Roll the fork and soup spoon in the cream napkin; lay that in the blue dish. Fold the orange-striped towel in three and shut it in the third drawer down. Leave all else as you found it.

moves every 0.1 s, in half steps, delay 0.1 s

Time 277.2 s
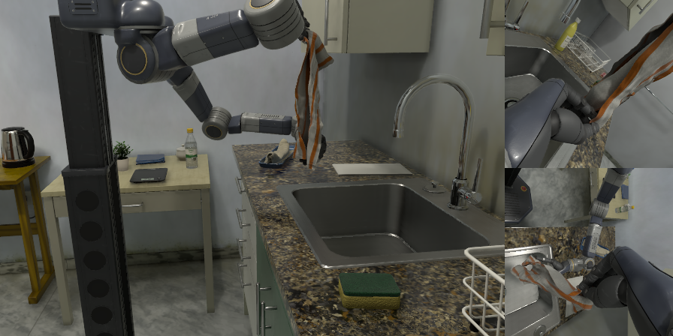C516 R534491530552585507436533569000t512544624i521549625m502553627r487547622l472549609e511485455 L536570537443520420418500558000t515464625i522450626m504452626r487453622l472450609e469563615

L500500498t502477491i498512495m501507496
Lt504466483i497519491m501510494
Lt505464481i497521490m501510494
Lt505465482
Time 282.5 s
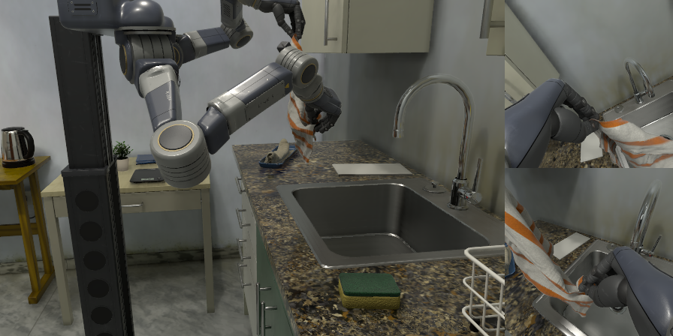C516 R539544510482577562592491538000t512550622i521546624m500554627r487547622l472549609e470543424 L533491555536592484407534488000t515461625i522449626m507454625r487454622l473451609e487485633

hold
hold
hold
hold
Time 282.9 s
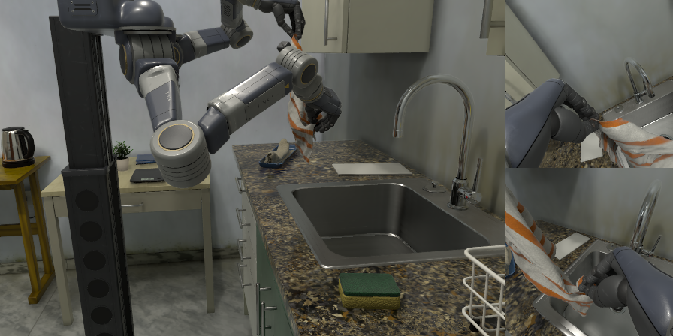C516 R539544510482577562592491538000t512550622i521546624m500554627r487547622l472549609e470543424 L533491555536592484407534488000t515461625i522449626m507454625r487454622l473451609e487485633

R497514514506504504500
R494528526512506507500
R492534532514506509500
R494534530514508509500
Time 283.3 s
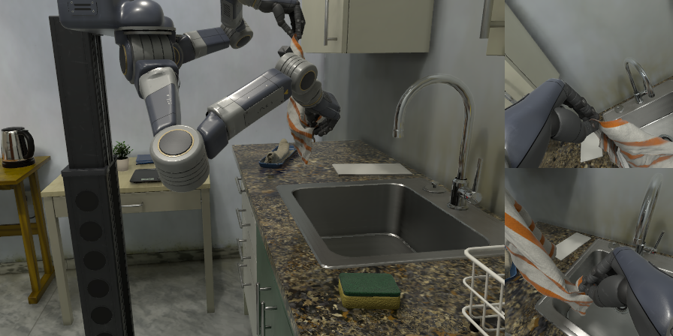C516 R539548514481572566593492535000t512550622i521546624m500554627r487547622l472549609e468549428 L533491555536592484407534488000t515461625i522449626m507454625r487454622l473451609e487485633

R494536530514508509500e483530521
R492532528512506507500t507525486
R495518516508504502500t506515492i499493496m504491494r500505501l499505500
Rt504494500i500510502m503504498r499513501l499512501
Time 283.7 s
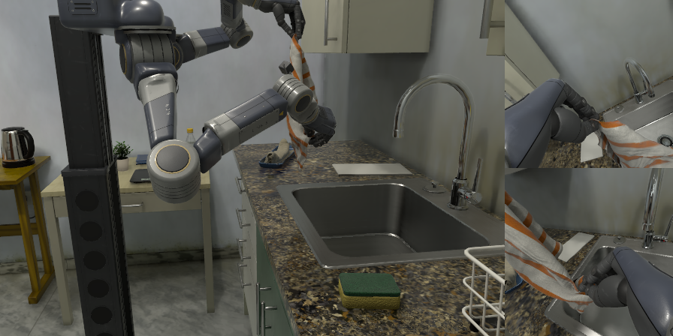C516 R538555520480564574595495530000t512550622i521546624m500554627r487547622l472549609e464555432 L533491555536592484407534488000t515461625i522449626m507454625r487454622l473451609e487484633

R498500500t503480503i501517502m503509498r500516500l499519501
Rt503475504i499516501m502512499r501510499l501515500
Rt503479503m501510499r501508499l501507499
Rt500492501i499506500m500504500l501503499
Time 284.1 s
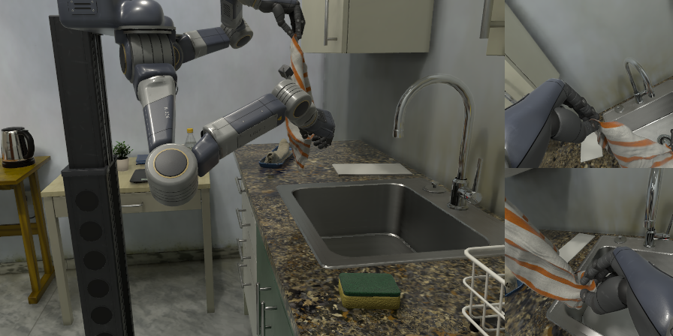C516 R538555520481564574595495529018t515530624i521562626m504565626r487563621l472567610e464555432 L533491555536592484407534488000t515461625i522449626m507454625r487454622l473451609e487484633

Rt500499500i500503500
R496500498500500502500t499499500i500504500m500501500r500504500l500503500
R500502474506504504500t500492500i500510500m500509500r500510500l500510500
R505508450514510505500
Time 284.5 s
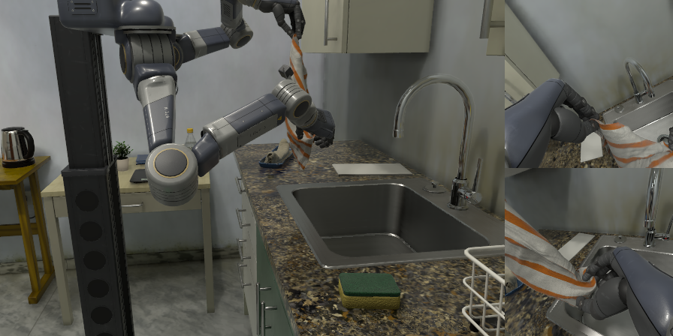C516 R538555519480563575596496529028t515525625i521568626m504568625r488569621l472570609e462556432 L533491556536592484407534488000t515461625i522449626m507454625r487454622l473451609e487484633

R503520444518512507500r500506500
R501534450521514509500
R500548464523516511500e444540537
R499554478523516509500e449538543
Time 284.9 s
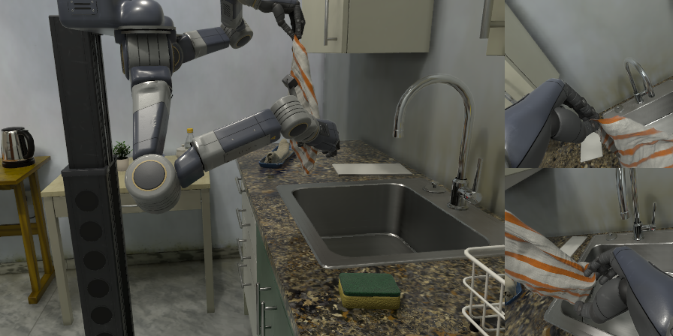C516 R539560508485550585598498519043t515518625i521576626m504576626r488576621l472579609e450564438 L533491555536592484407534488000t515461625i522449626m507454625r487454622l473451609e487484633

R499536490514510505500e470524530
R498512498504504502500e493508512
hold
hold
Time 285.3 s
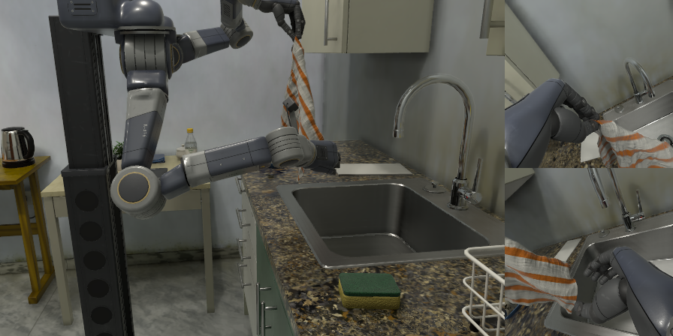C516 R540567506489542590599500512043t515518625i521576626m504576626r488576621l472579609e445567442 L533491556536592484407534488000t515461625i522449626m507454625r487454622l473451609e487484633

hold
hold
R498498502
hold
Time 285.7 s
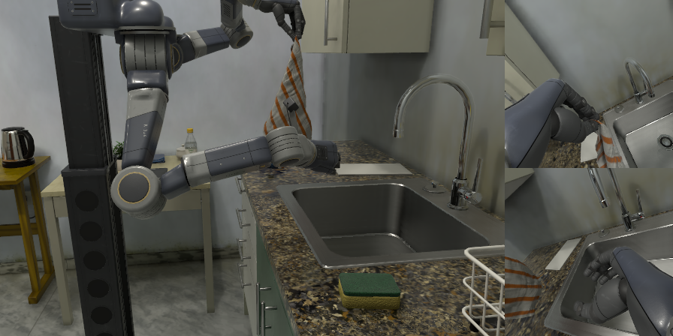C516 R540566506489542590599500512043t515518625i521576626m504576626r488576621l472579609e445567442 L533491555536592484407534488000t515461625i522449626m507454625r487454622l473451609e487484633

R498498502
hold
hold
hold
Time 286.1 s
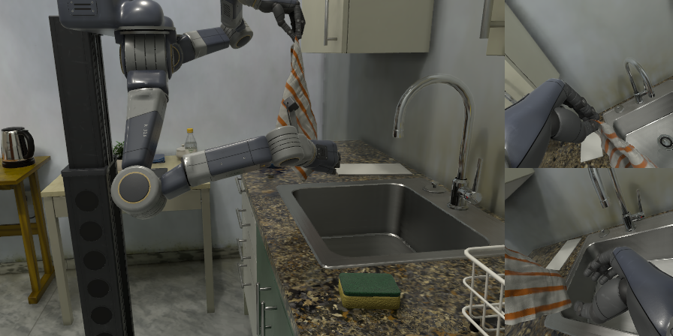C516 R540566507489542590599500512043t515518625i521576626m504576626r488576621l472579609e446567442 L533491555536592484407534488000t515461625i522449626m507454625r487454622l473451609e487484633

hold
hold
hold
hold
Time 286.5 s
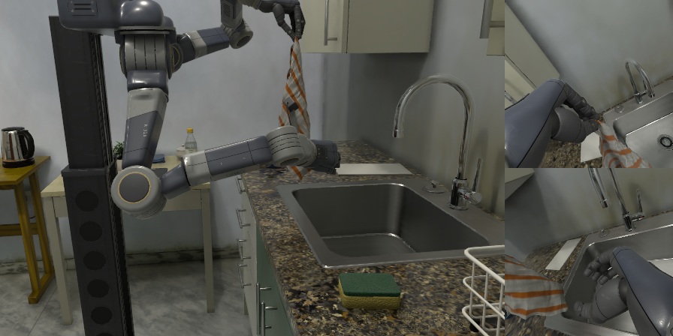C516 R540566507489542590599500512043t515518625i521576626m504576626r488576621l472579609e446567442 L533491555536592484407534488000t515461625i522449626m507454625r487454622l473451609e487484633

hold
hold
hold
hold
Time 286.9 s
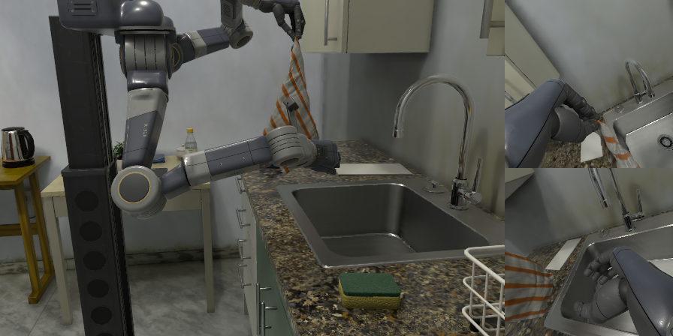C516 R540566507489542590599500512043t515518625i521576626m504576626r488576621l472579609e446567442 L533491555536592484407534488000t515461625i522449626m507454625r487454622l473451609e487484633

hold
hold
hold
hold
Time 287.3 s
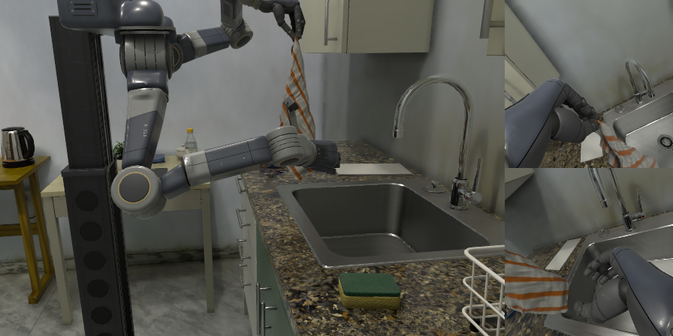C516 R540566507489542590599500512043t515518625i521576626m504576626r488576621l472579609e446567442 L533491555536592484407534488000t515461625i522449626m507454625r487454622l473451609e487484633

hold
hold
hold
hold
